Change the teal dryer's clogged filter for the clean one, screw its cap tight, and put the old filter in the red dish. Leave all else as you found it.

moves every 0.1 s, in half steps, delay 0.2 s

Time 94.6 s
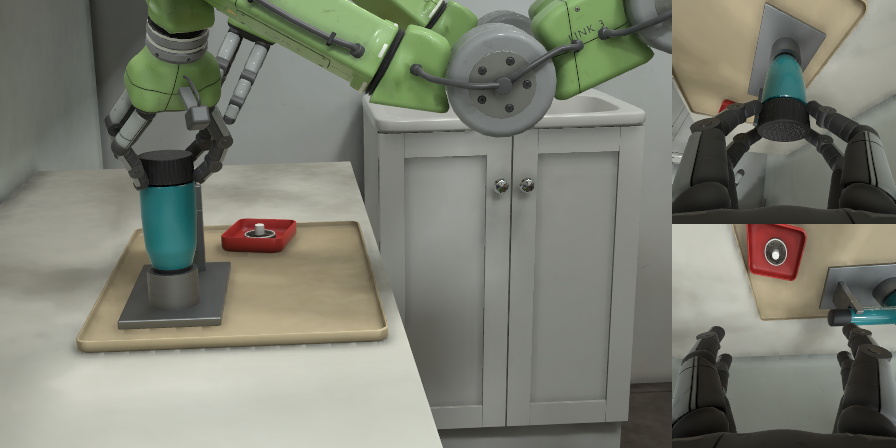C516 R458551576456590500501500400126t518425647i518574646m482574647r482426646e551536574 L449559513480587546408500460048t519532646i518468646m482467647r482533647e533534479

L504498500500476500500t499508500i500492500m500493500r500507499
L506498500500452500500m500495500
L508500502500426500500t499503501i500497500r500503500
L508498506498406500500
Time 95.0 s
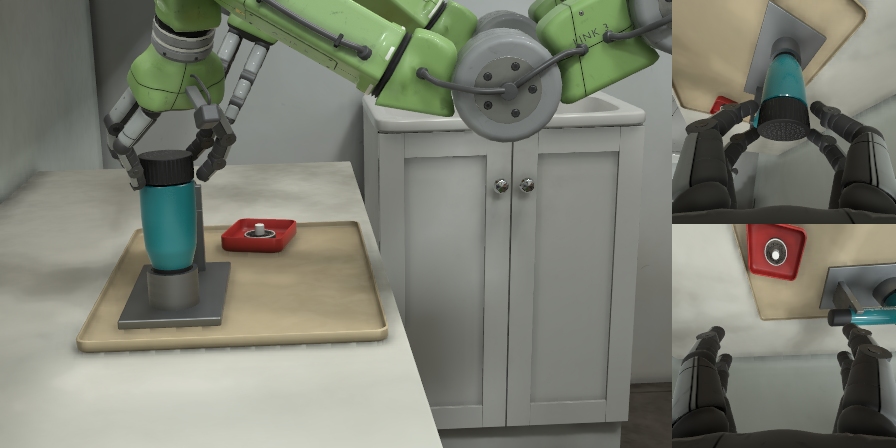C516 R458551576456590500501500400126t518425647i518574646m482574647r482426646e551536574 L449559513472587542417500444061t519539646i518461646m482461647r482539646e537537480

L508498506498396500500
L504500506500396500500
L502500508500396500500
L500498508500396500500
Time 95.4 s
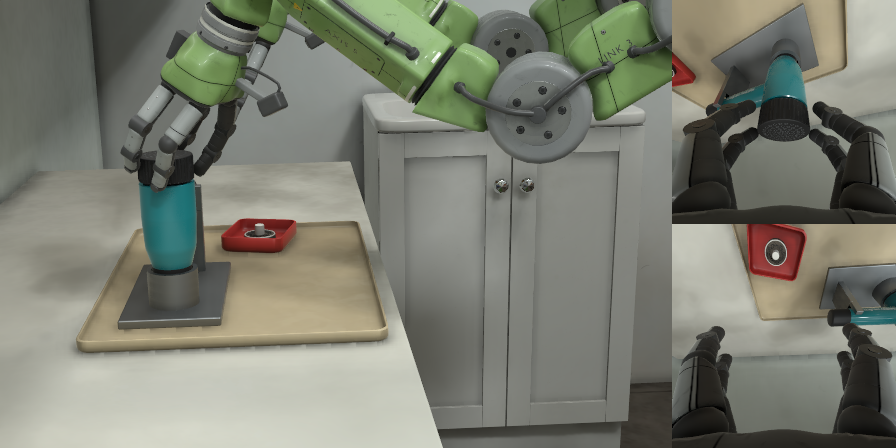C516 R459551576456590500501500400126t518425647i518574646m482574647r482426646e551536574 L450559514452587511477500403063t518539647i518461646m482461647r482540647e545542487

L500498508500396500500
L500500506500396500500
L498498506498396500500
L498498504498400500500t500497500i500503500m500503500r500497500
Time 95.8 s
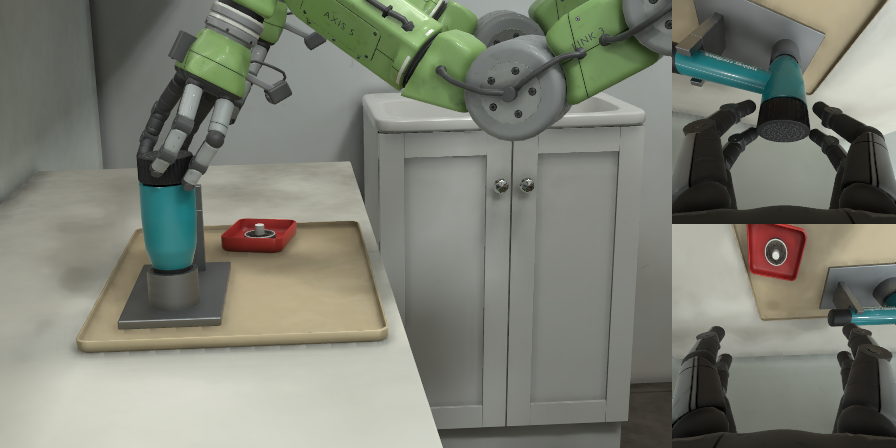C516 R458551576456590500501500400126t518425647i518574646m482574647r482426646e551536574 L450559514458587474553500415063t518539647i518461646m482461647r482539647e539536499

L498496502500416502500t500491500i500508500m500508500r500492500
L498496498500438502500t500488500i500512500m500512500r500488500
L500496496500466500500t500496499i500505499m500505499r500495499
Lt500488497i500517496m500518496r500482496
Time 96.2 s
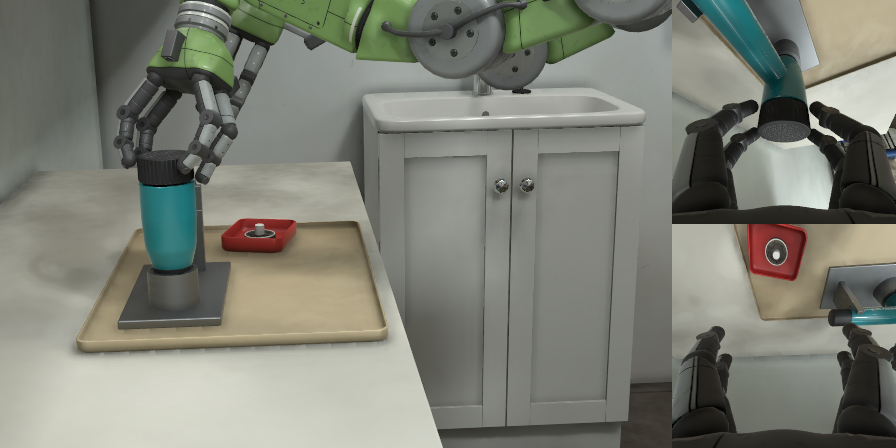C516 R458551576456590500501500400126t518425647i518574646m482574647r482426646e551536574 L449559515481586453593500463049t518532647i518467646m482467647r482533647e527521508

Lt500477492i500531489m500532488r500469489
L504496498t500471489i500539484m500539483r500461483
Lr500462484
Lt500474490m500538484
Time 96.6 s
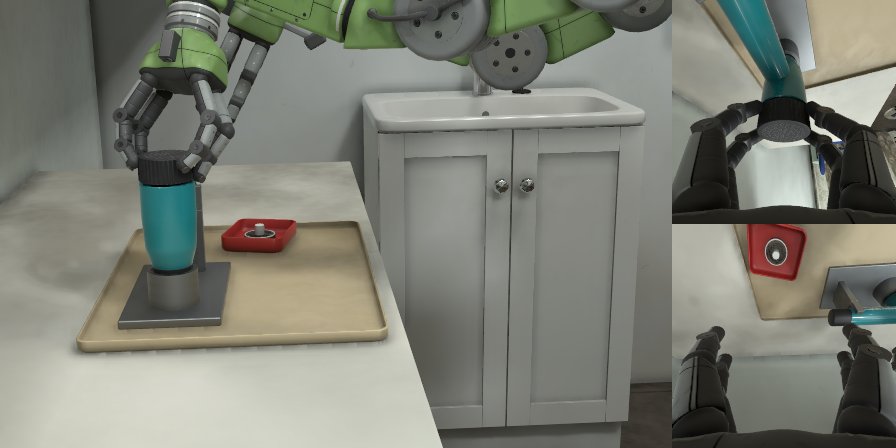C516 R458551576456590500501500400126t518425647i518574646m482574647r482426646e551536574 L449559515484587453595499467043t519529646i518470646m482470646r482530646e526520508

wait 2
L504496498500520502500
L506498496500544502500
L508500496500566500500
L508498494500580500500
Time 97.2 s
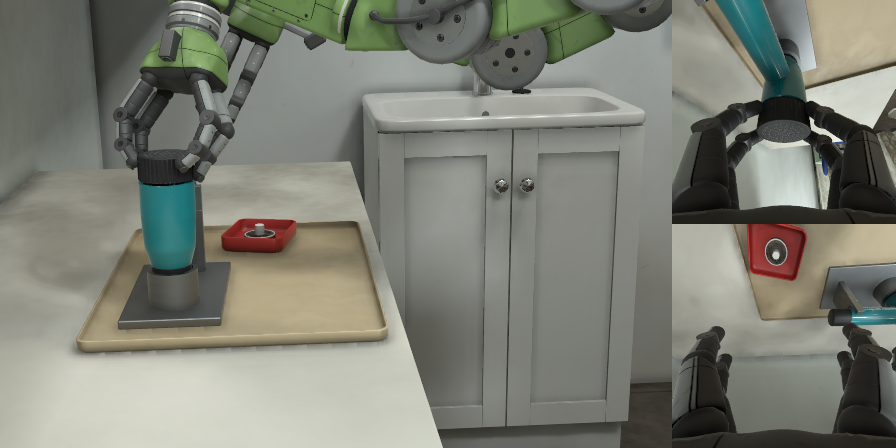C516 R458551576456590499501500400126t518425647i518574646m482574647r482426646e551536574 L449559515479587455590500457043t519529646i518470645m482471646r482530646e530525506

L506498492500586500500
L504498492500588502500
L504498492500590502500
L504498492500588502500
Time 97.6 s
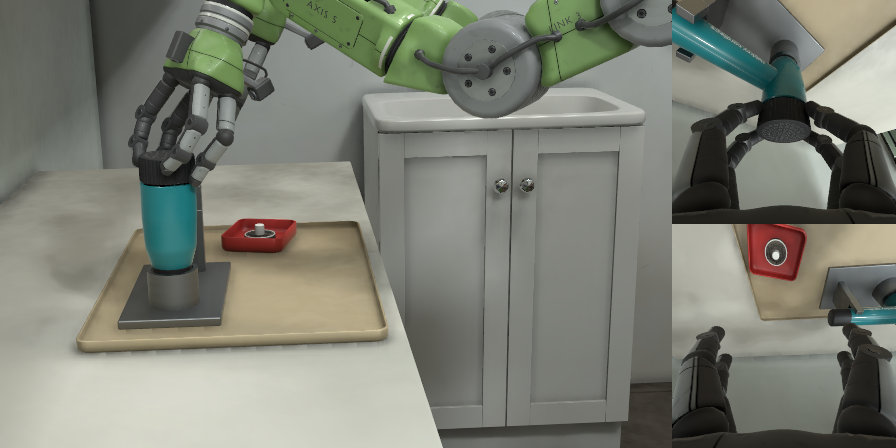C516 R458551576456590499501500400126t518425647i518574646m482574647r482426646e551536574 L450559514457587475550500413043t519529646i518470646m482471646r482530646e541537497

L504498492500588502500
L502498494500588500500
L500498494502588500500
L500498494502590500500
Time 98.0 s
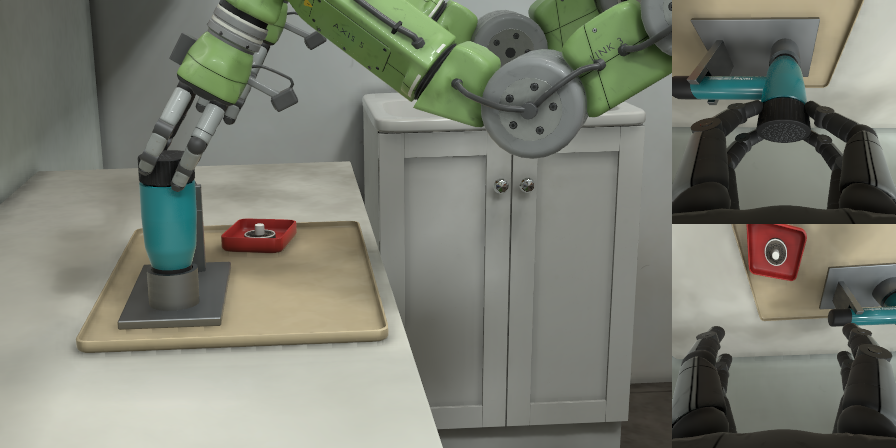C516 R458551576456590499501500400126t518425647i518574646m482574647r482426646e551536574 L450559514451587507485499401043t519529646i518470645m482471646r482530646e545542488

L500498494502590500500
L498498494502586500500
L498498496502572502500
L500496498502554502500t499480494i501530490m501529490r501471490
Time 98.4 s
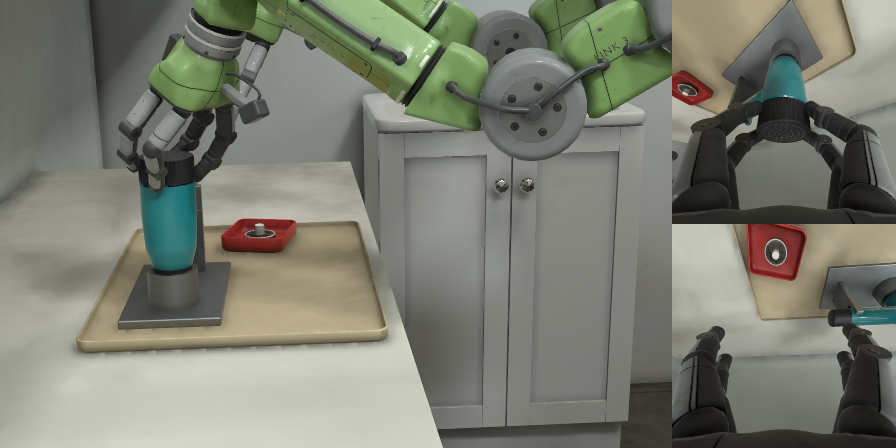C516 R458551576456590500501500400126t518425647i518574646m482574647r482426646e551536574 L449560513467587536427500432043t519529646i518470645m482471646r482530646e538538481

L502496498500530500500t500493499i500511498m500511498r500489498
Lt500501500i500500501m500499500r500501500
L504496500t500501500i500499500r500501500
L504496500t500501500i500499500m500499500r500501500
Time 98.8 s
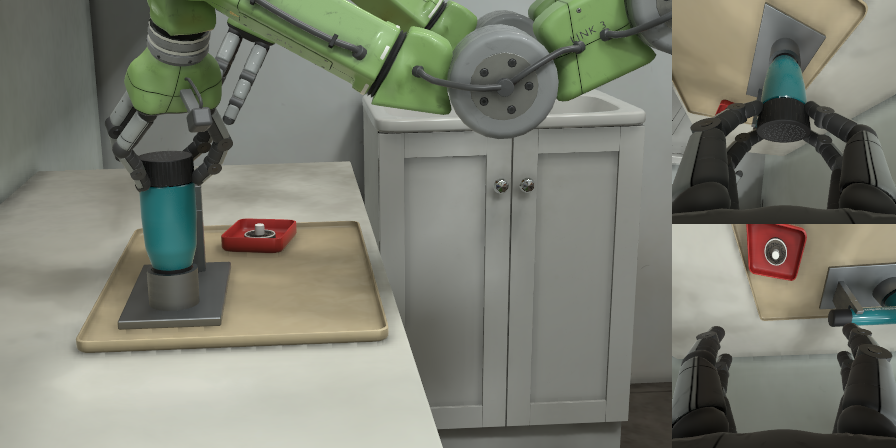C516 R458551576456590500501500400126t518425647i518574646m482574647r482426646e551536574 L449559513480587545408500460045t519530646i518469646m482469646r482531646e533534479

Lt500501500i500498500m500499500r500501500
L502498498502496500500t500505500i500495500m500495500r500505500
L504498500500476500500t500508500i500493500m500492500r500508500
L506500502500452500500i500495500r500506500
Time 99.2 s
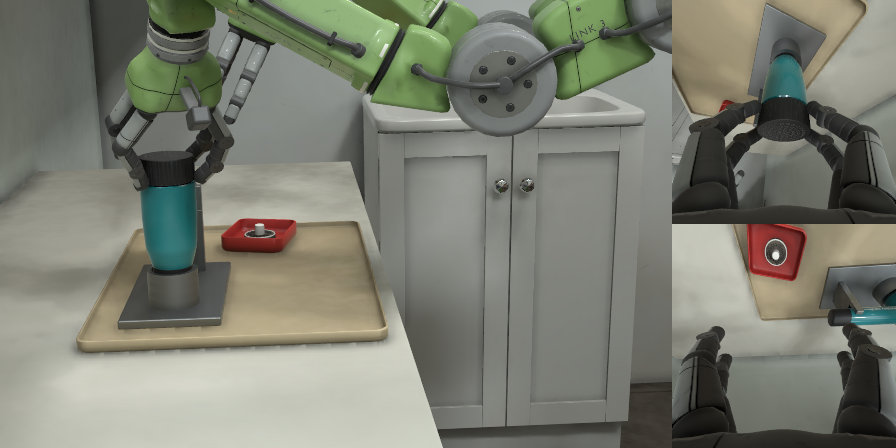C516 R458551576456590500501500400126t518425647i518574646m482574647r482426646e551536574 L449559513480587546408500460050t519533646i518467646m482467647r482533646e534534479

L508498504500426500500t499503500m500497500
L508498504500406500500
L506498506500398500500
L504500508500396500500
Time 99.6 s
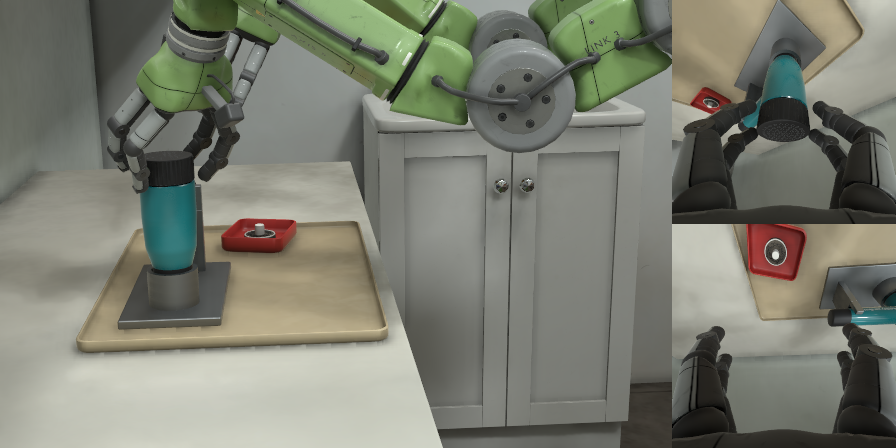C516 R458551576456590500501500400126t518425647i518574646m482574647r482426646e551536574 L450559513463587533434500425062t519539646i518461646m482460647r482539646e542541483

L504502508500394500500
L502500506500394500500
L500498506500396500500
L498498506498396500500
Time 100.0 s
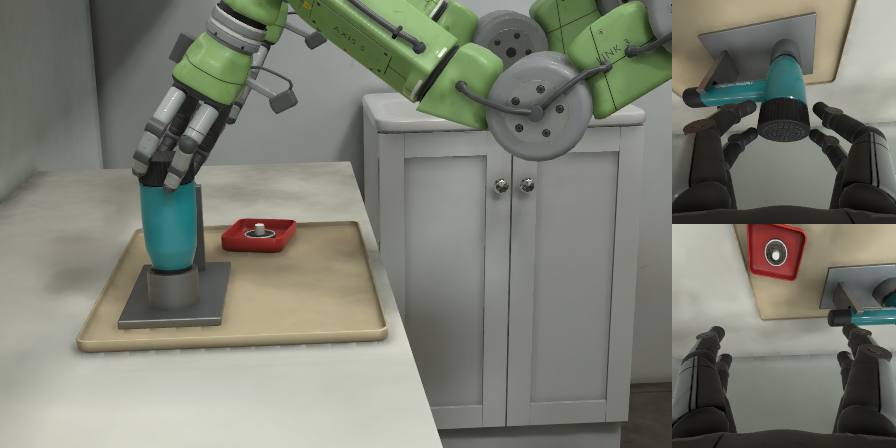C516 R458551576456590500501500400126t518425647i518574646m482574647r482426646e551536574 L450559514450587497507500400062t518539646i518461646m482460647r482540646e544540493

L498498506498396500500
L498496504500400500500t500497500i500503500m500503500r500497500
L498496502500416502500t500492500i500508500m500508500r500492500
L498496500500438502500t500488500i500512500m500512500r500488500
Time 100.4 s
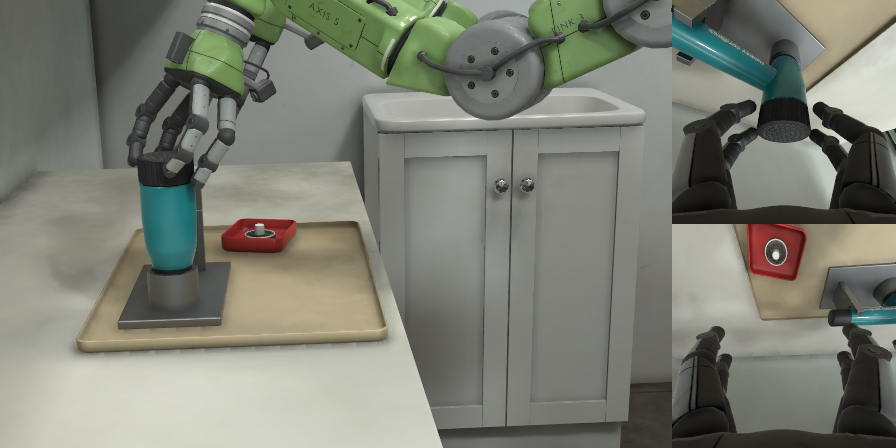C516 R458551576456590500501500400126t518425647i518574646m482574647r482426646e551536574 L449559515467587462575500434062t518539646i518461646m482461647r482540646e533528505

L502498498500468500500t500497500i500504500m500504500r500496500
L502496496502490500500t500489498i500517496m500517496r500483496
Lt500478493i500531489m500532489r500468489
L502496496500500500500t500472489i500539483m500539483r500460483
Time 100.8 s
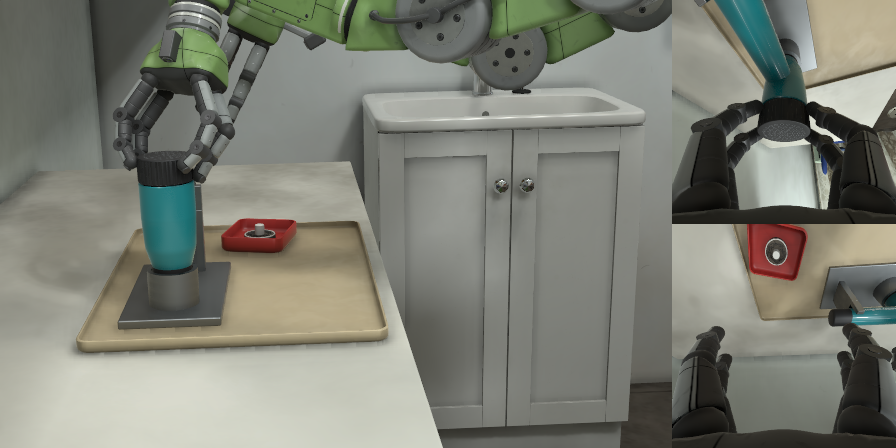C516 R458551576456590500501500400126t518425647i518574646m482574647r482426646e551536574 L449559515484586452595500467047t518532646i518469646m482468647r482532647e526520508

L502496498t500473490i500538484
L502496498500504500500r500462484
L504498498500522502500
L506498498500542502500m500537484
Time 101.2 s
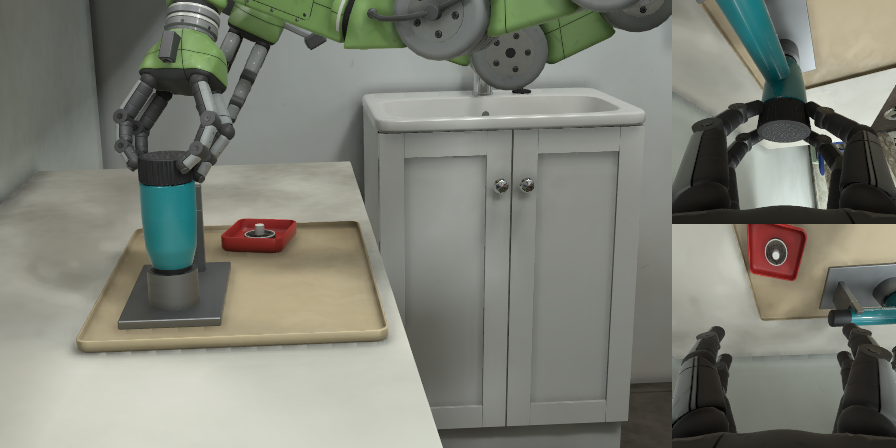C516 R458551576456590500501500400126t518425647i518574646m482574647r482426646e551536574 L449559515484587453595500467042t519529646i518471646m482471646r482530646e526520508

L510498496500562500500
L508498494498578500500
L506498492498586502500
L506500492500588502500
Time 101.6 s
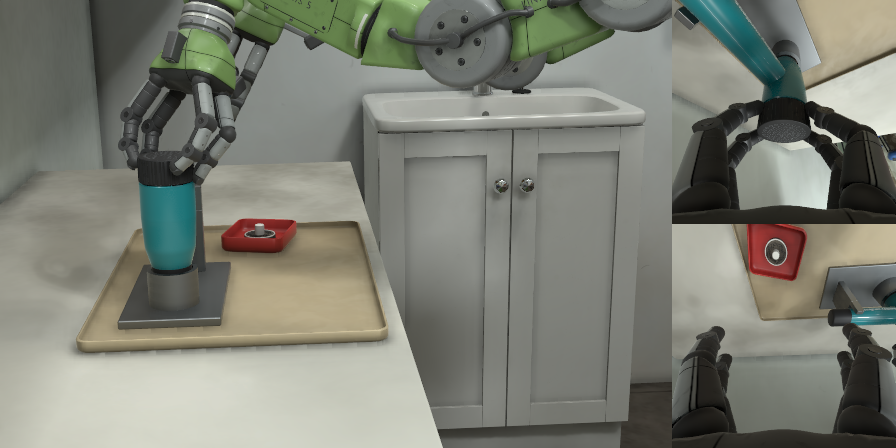C516 R458551576456590499501500400126t518425647i518574646m482574647r482426646e551536574 L449559515468587463576500435042t519529646i518471646m482471646r482530646e536532502

L504498492500586500500
L504498492498586500500
L502498492500588502500
L502498494500584502500
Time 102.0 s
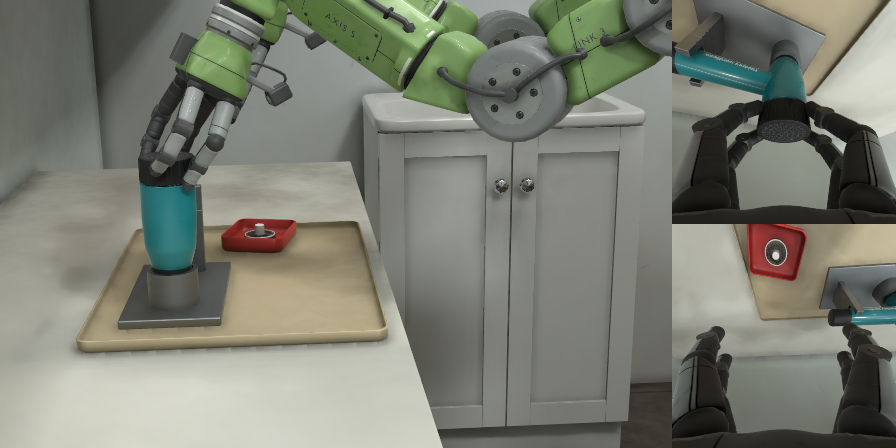C516 R458551576456590499501500400126t518425647i518574646m482574647r482426646e551536574 L450560514452587490521500402042t519529646i518471646m482471646r482529646e544541492

L502498494500570502500
L502498496502554502500
L500498496502544500500
L500498498500538500500
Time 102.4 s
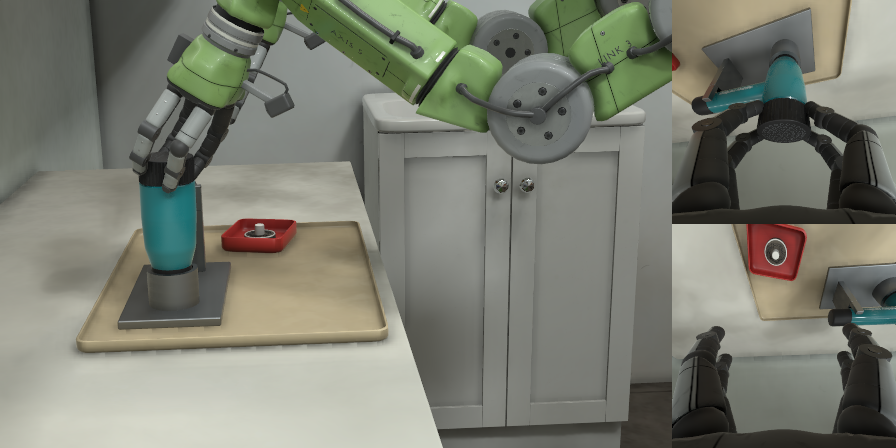C516 R458551576456590500501500400126t518425647i518574646m482574647r482426646e551536574 L450560514453587518464500407042t519529646i518471646m482471646r482529646e545542485

L502498498502532502500
L504498498502528502500
L502498498502524500500
L502496498502518500500
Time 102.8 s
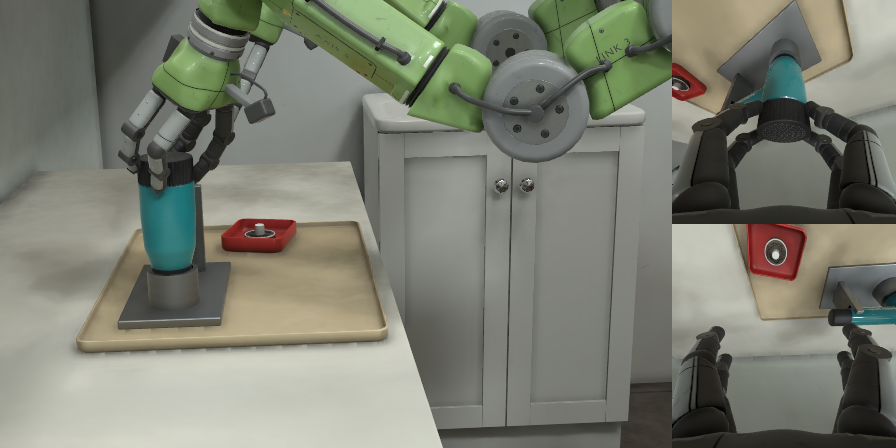C516 R458551576456590500501500400126t518425647i518574646m482574647r482426646e551536574 L449560513460587529441500419042t519529645i518470646m482471646r482530646e542541483

L504496500502512502500
hold
hold
hold
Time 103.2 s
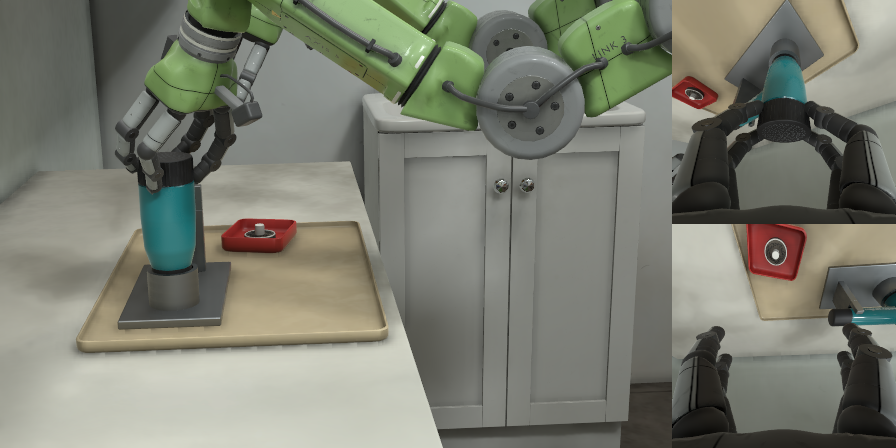C516 R458551576456590500501500400126t518425647i518574646m482574647r482426646e551536574 L449560513463587533433500426042t519529645i518470646m482471646r482530646e541540482

L504498500502514500500
L502498498502526500500
L504498498502528500500
L506498498500528502500t498476492i501539483m501538483r501462484
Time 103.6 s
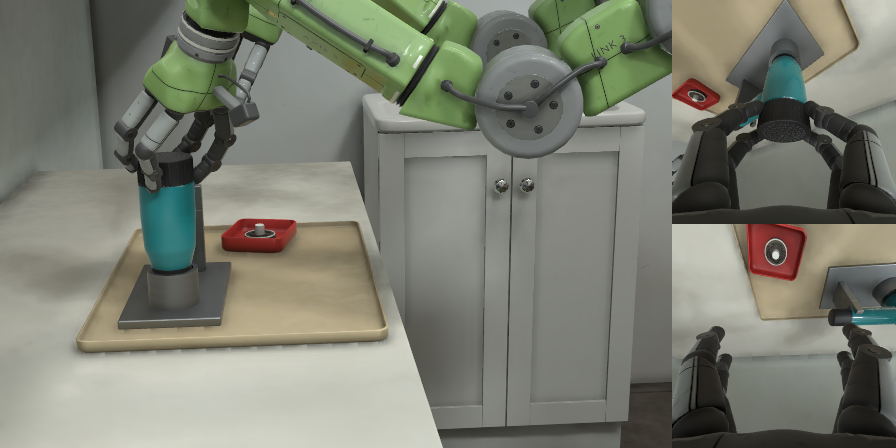C516 R458551576456590500501500400126t518425647i518574646m482574647r482426646e551536574 L449560513466587536428500430042t520528645i518470646m482471646r482530646e540539481

L506498500500522502500t498477492i501540482m501538483r501462484
hold
Li501541482m501536483r501462484
Li501540482m501536483r501462484
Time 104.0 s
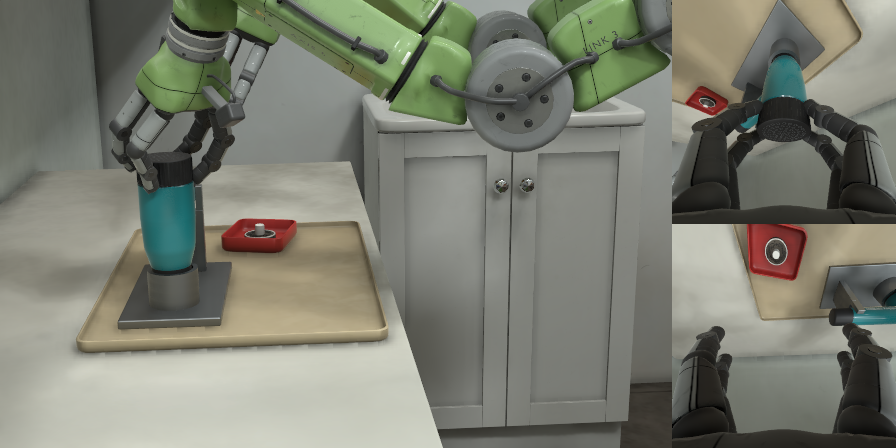C516 R458551576456590500501500400126t518425647i518574646m482574647r482426646e551536574 L449560513469587537423500436042t521528645i518469646m482472647r482529646e538538481

L506498498t498482495i501532489m501528489r501471490
L506498498504506502500t499494499i500511498m500510498r500489498
L508496498504502502500t500501500i500499500m500499500r500501500
L508496498502502502500t500501500m500499500r500501500
Lt500502500i500499500m500499499r500501500
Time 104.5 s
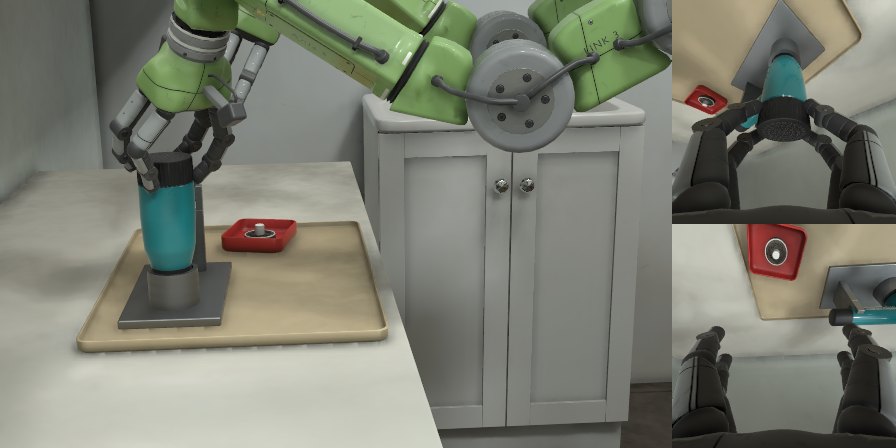C516 R458551576456590500501500400126t518425647i518574646m482574647r482426646e551536574 L449559513468587537425500434044t522528645i518468647m482470648r482531646e539538481

Lt499502500i500498500m500499499r500501500
Lt499506500i500495499m500494499r500505499
L502490500t499514501i500490500m500487499r500512500
L502480498t498519501i500486500m500482499r500516500
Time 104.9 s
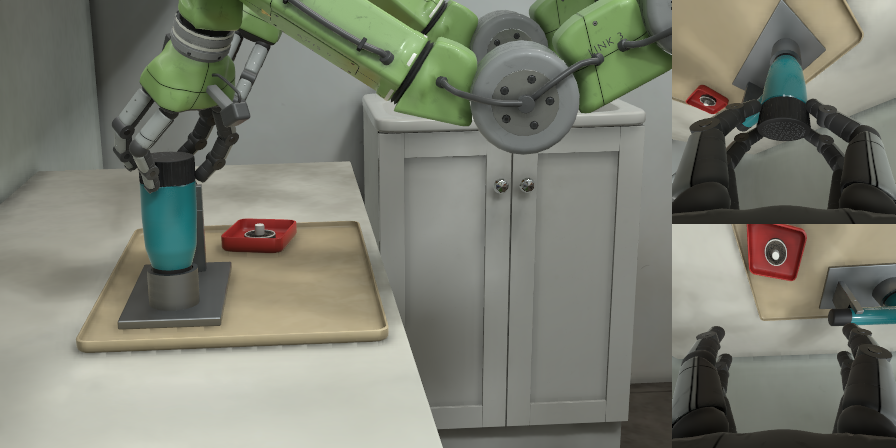C516 R458551576456590500501500400126t518425647i518574646m482574647r482426646e551536574 L450559513468587538424500435051t521532645i518465647m482467647r482534646e539538481

L504464494t498519501i500483500m500482500r500517500
L510454486t498517501i500482500m500483500r500517500
L521458469t499515501i500482500m500484500r500517500
L532468447t499517500i500482500m500483500r500518500
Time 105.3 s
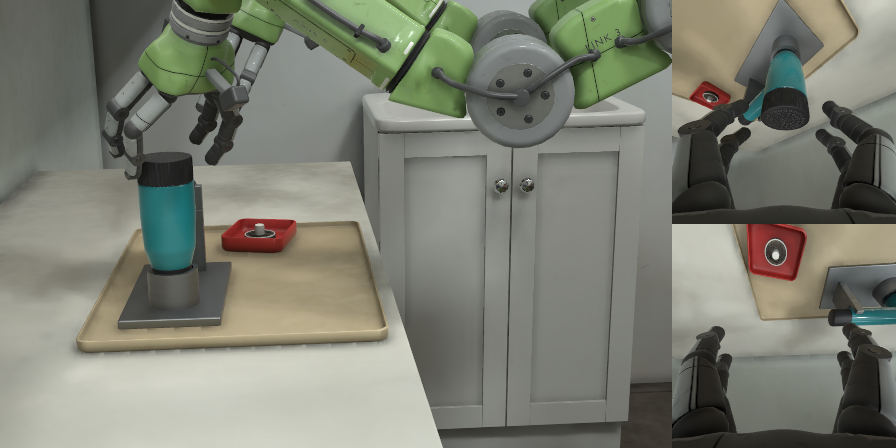C516 R458551576456590500501500400126t518425647i518574646m482574647r482426646e551536574 L450552512468587538424500435093t519555646i518447647m482446647r482554647e538536480

L543478429t500513500i500485500m500485500r500515500
L549484420
L551488418t500503500
L549490424
